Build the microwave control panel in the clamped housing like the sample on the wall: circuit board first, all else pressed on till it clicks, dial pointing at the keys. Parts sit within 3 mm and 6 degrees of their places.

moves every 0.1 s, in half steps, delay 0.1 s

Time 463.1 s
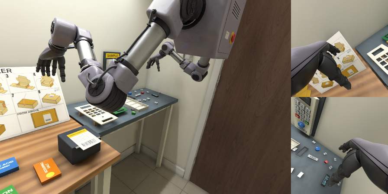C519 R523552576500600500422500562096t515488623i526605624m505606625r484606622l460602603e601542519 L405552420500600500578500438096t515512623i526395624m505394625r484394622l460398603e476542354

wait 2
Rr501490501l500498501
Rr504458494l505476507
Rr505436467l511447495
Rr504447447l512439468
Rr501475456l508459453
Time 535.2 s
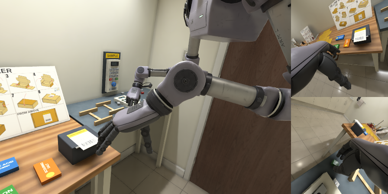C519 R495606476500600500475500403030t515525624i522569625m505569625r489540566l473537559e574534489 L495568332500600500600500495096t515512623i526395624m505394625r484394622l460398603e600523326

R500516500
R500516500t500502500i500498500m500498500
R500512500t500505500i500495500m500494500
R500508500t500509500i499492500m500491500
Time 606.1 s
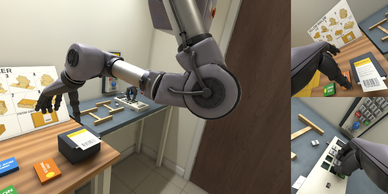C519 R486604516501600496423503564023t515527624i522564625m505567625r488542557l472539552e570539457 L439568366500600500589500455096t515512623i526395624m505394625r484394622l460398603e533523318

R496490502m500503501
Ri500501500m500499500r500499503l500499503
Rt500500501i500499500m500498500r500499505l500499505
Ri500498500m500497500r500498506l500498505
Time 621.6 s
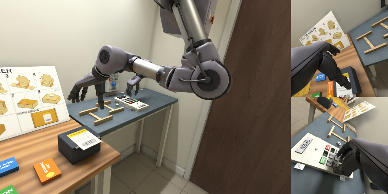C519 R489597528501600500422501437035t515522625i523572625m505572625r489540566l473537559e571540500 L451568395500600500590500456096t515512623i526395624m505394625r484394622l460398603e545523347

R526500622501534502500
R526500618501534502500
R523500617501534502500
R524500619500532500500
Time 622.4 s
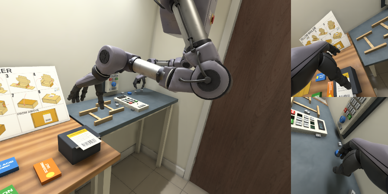C519 R499597580500600500401500483035t515522625i523572625m505572625r489540566l473537559e581524535 L451568395500600500590500456096t515512623i526395624m505394625r484394622l460398603e545523347

R525512620502532499500
R523522612502532499500
R518530586502524499500
R512530557502516499500
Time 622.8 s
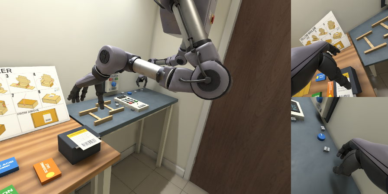C519 R504600605500600499400500507035t515522625i523572625m505572625r489540566l473537559e572520543 L451568395500600500590500456096t515512623i526395624m505394625r484394622l460398603e545523347

R504524525502508499500
R501518506
R499512498
R500506500
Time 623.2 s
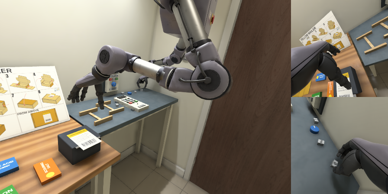C519 R505605610500600500401500512035t515522625i523572625m505572625r489540566l473537559e562519546 L451568395500600500590500456096t515512623i526395624m505394625r484394622l460398603e545523347

hold
R500502500
hold
hold
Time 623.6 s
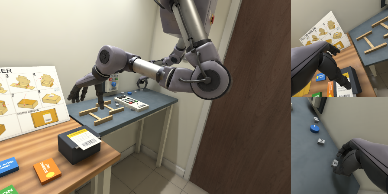C519 R506605610500600500401500512035t515522625i523572625m505572625r489540566l473537559e562519546 L451568395500600500590500456096t515512623i526395624m505394625r484394622l460398603e545523347

hold
R500506500500498500500
R499512498
R499514498499498503500
R500516500t500503500i500498500m500499500
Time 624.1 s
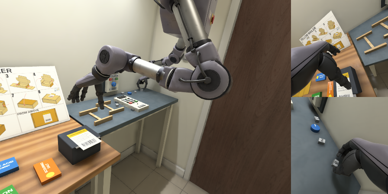C519 R505607610500600500401500511035t515522625i523572625m505572625r489540566l473537559e560519546 L451568395500600500590500456096t515512623i526395624m505394625r484394622l460398603e545523347

R500512500500500500500t500506500i500495500m500495500
R499506498m500492500
R500504500t500506500i500495500m500495500
Rt500505500i500495500m500495500
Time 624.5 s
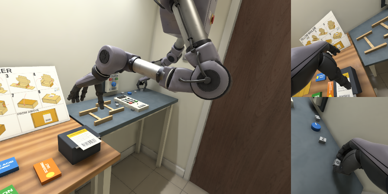C519 R505609610500600500401500511026t515526625i522568625m505568625r489540566l473537559e557519546 L451568395500600500590500456096t515512623i526395624m505394625r484394622l460398603e545523347

Rt500505500i500495500m500496500
Rt500503499i500499500m500498500
R502498499t501507498i500498499m500498499r500500497l500500498
R502484499
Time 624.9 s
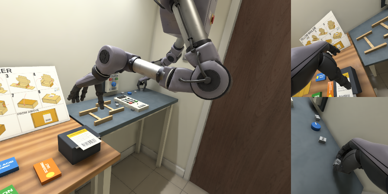C519 R505609610500600500401500511021t515528625i522565626m505564626r489540566l473537559e556518547 L451568395500600500590500456096t515512623i526395624m505394625r484394622l460398603e545523347

R502468499500502500500t501509498i500494499m500495499r500500497l500500497
R505450488500514500500t500508498m500494498r500500497
R505440475500524500500l500500498
R507440462500532500500t500509498r500500497l500500498
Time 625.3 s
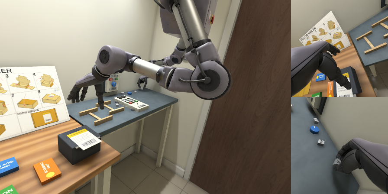C519 R506603609500600500401500515020t515529625i522565626m505564626r489540562l473537557e567520545 L451568395500600500590500456096t515512623i526395624m505394625r484394622l460398603e545523347

R507450453500544500500
R510460441498554501500r500501498l500501498
R509472432499562503500
R511486426501570502500
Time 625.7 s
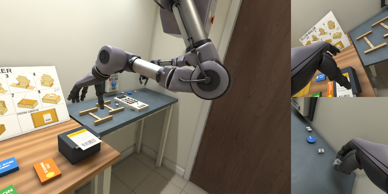C519 R508592599501600500410501545020t515529625i522564626m505563625r489540559l473538554e587520537 L451568395500600500590500456096t515512623i526395624m505394625r484394622l460398603e545523347

R515498420501576502500t501509498m500496499r500501499l500501499
R515502420500580500500
R515500420500580500500
R515500420502580499500
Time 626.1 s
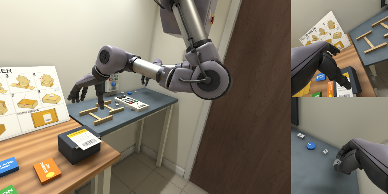C519 R511589583500600500447500585020t515529625i522564626m505564626r488542558l473539553e593528519 L451568395500600500590500456096t515512623i526395624m505394625r484394622l460398603e545523347

R516504419501580497500
R514504418499580498500
R511506426499572498500
R509510448499550498500
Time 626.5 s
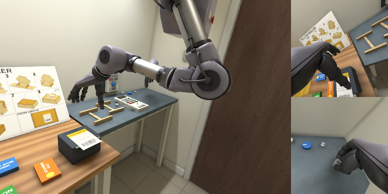C519 R514589566499600500504500600020t515529625i522564626m505564626r488542558l473539553e582538496 L451568395500600500590500456096t515512623i526395624m505394625r484394622l460398603e545523348

R505512470499530498500
R502508487
hold
hold
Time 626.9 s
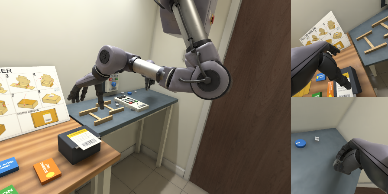C519 R515591558499600500529500596020t515529625i522564626m505564626r488542558l473539553e576540487 L451568395500600500590500456096t515512623i526395624m505394625r484394622l460398603e545523347

hold
B500503504
B499513517
B497526535
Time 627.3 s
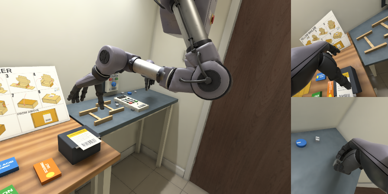C519 R514591557500600500527500596020t515529625i522564626m505564626r488542558l473539553e575540487 L451569394500600500590500456096t515512623i526395624m505394625r484394622l460398603e545523347

B494537549
B494541555
B494539552
B496529540
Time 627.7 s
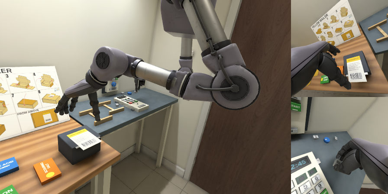C519 R492591536500600500513500599020t515529625i522564626m505564626r488542558l473539553e564540477 L453568365500600500595500470096t515512623i526395624m505394625r484394622l460398603e552523335

B498515520
hold
hold
hold
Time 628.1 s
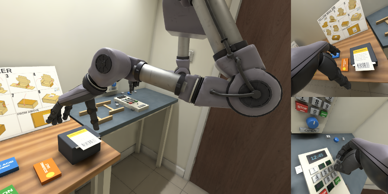C519 R484591528500600500508500600020t515529625i522564626m505564626r488542558l473539553e558540471 L455568355500600500597500475096t515512623i526395624m505394625r484394622l460398603e557522327

Rt502509498m500495498r500500499l500501499
hold
hold
R506508486500514500500
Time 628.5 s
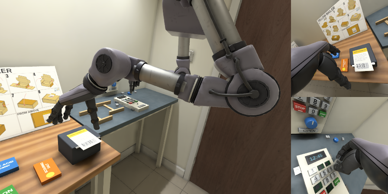C519 R484591528500600500508500600020t516529625i522564626m505563625r488542557l472540552e558540471 L455568355500600500597500475096t515512623i526395624m505394625r484394622l460398603e557523328

R513518468500534500500
R522530443500558500500
R527536431500570500500
R525532440500564500500
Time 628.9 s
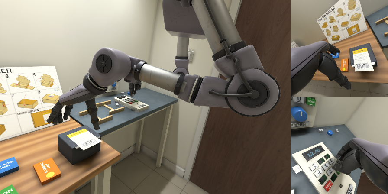C519 R488596520500600500538500592020t516529625i522564626m505563625r488542557l472540552e554541465 L455568355500600500597500475096t515512623i526395624m505394625r484394622l460398603e557523328

R517522459499544498500
R509516479499524498500
R503514494
R500508500
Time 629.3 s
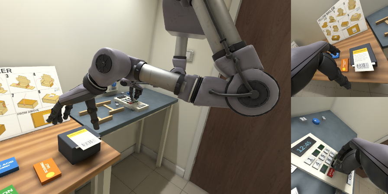C519 R491601512500600500562500578020t516529625i522564626m505563625r488542557l472540552e549541458 L455568355500600500597500475096t515512623i526395624m505394625r484394622l460398603e557523328

R498504501
hold
R500502500
hold
hold
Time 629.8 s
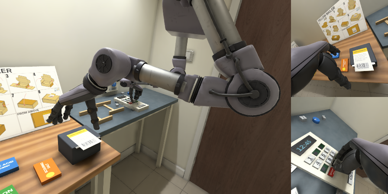C519 R491602512500600500562500578020t516529625i522564626m505563625r488542557l472540552e549541458 L455568355500600500597500475096t515512623i526395624m505394625r484394622l460398603e557523328

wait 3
R501500502t500509498
hold
R501500502
hold
hold
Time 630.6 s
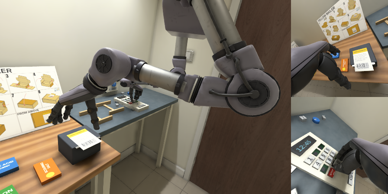C519 R491602512500600500562500578020t515529625i522564626m505563625r488542557l472540552e549541459 L455568355500600500597500475096t515512623i526395624m505394625r484394622l460398603e557523328

R498502501502492499500
R498504501502484499500
R500506500
R500506500500496500500t500506499i500497499m500497499
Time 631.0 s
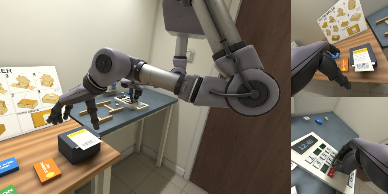C519 R491602513501600500556499583020t515529625i522564626m505563625r488542557l472540552e550541458 L455568355500600500597500475096t515512623i526395624m505394625r484394622l460398603e557523328

R500506500t500502500i500499500m500499500
R500506500t500499500i500501500m500501500
R500508500
R500508500i500501500m500501500
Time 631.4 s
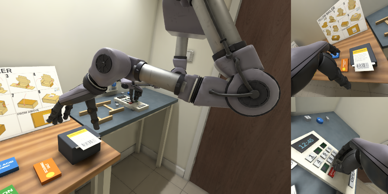C519 R491604513501600500556499583022t515527625i522565626m505564626r488542557l472540552e550541458 L455568355500600500597500475096t515512623i526395624m505394625r484394622l460398603e557523328

Rt501499500i500501500m500501500
Rt501497500i500503500m500503500
Rt501494500i500505500m500505500r500499503l500499502
Rr500499505l500499504
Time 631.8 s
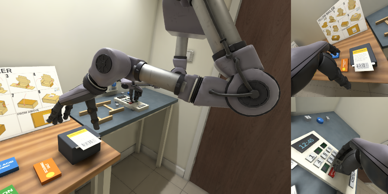C519 R491604513500600500556500583025t515527624i522567626m505566626r488542557l472540552e550541458 L455568355500600500597500475096t515512623i526395624m505394625r484394622l460398603e557523328

R502498499i500502500m500502500r500499505l500499505
R502494499t501495500i500500499r500499505l500499504
R501494502t500499500r500499504l500499504
Rt500502500
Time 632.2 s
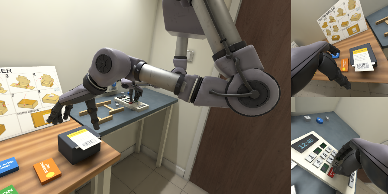C519 R491603513500600500556500583033t515522624i522570625m505569626r489540563l473539557e550541458 L455568355500600500597500475096t515512623i526395624m505394625r484394622l460398603e557523328

R500498500r500500502l500499502
hold
hold
hold
R512500514505500497500
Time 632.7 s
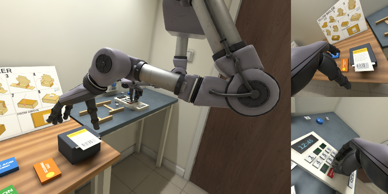C519 R491603513501600500556499583030t515524625i523570625m505569626r489540566l473537560e550541458 L455568355500600500597500475096t515512623i526395624m505394625r484394622l460398603e557523328

R523502526509500495500
R518506522
R508512507
R504516498
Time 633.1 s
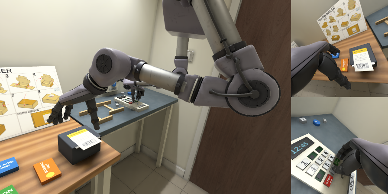C519 R495603517503600504556495583031t515523624i523570625m505569626r489540566l473537560e552541460 L455568355500600500597500475096t515512623i526395624m505394625r484394622l460398603e557523328

R505520497t500501500
R506520499
Rt501501500
hold
